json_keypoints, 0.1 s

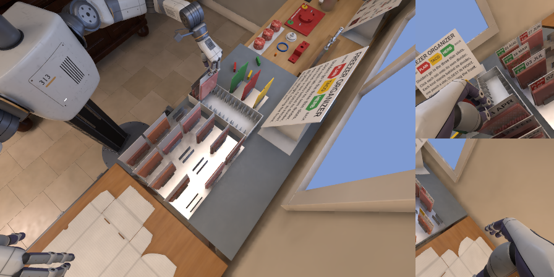R 450 -401 465, 0 0 -100, 100 0 0, 96, tips 15 -12 123, 21 106 124, 4 106 125, -13 107 122, -28 104 102. L 529 331 215, 4 -12 -99, -95 30 -7, 0, tips 16 -43 124, 25 -53 125, 6 -53 125, -10 -43 56, -22 -42 51. Base. Camera 730 -209 906, -12 33 -94, 93 37 1
{"right": {"points": [450.0, -400.8, 584.9, 392.0, -400.8, 465.0, 508.0, -400.7, 464.9], "thumb": [14.9, -12.0, 123.1], "index": [21.1, 105.7, 124.2], "middle": [3.9, 106.3, 125.3], "ring": [-12.5, 106.7, 121.6], "little": [-28.1, 104.4, 102.2]}, "left": {"points": [525.1, 345.1, 334.4, 519.9, 333.9, 214.6, 538.9, 328.0, 216.0], "thumb": [15.6, -43.2, 123.7], "index": [24.7, -52.9, 125.3], "middle": [6.5, -53.2, 124.5], "ring": [-10.5, -42.6, 56.0], "little": [-22.2, -42.3, 50.9]}, "base": [0.0, 0.0, 0.000]}

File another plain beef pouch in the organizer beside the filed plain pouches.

{"right": {"points": [449.8, -401.0, 584.9, 391.8, -401.1, 464.9, 507.8, -401.0, 464.9]}, "left": {"points": [525.4, 348.2, 319.5, 520.3, 338.0, 199.6, 539.4, 332.1, 201.0], "thumb": [20.5, -83.3, 97.7], "index": [17.1, -29.1, 112.3], "middle": [4.1, -33.8, 111.9], "ring": [-10.7, -42.8, 55.8], "little": [-21.7, -42.3, 50.7]}}
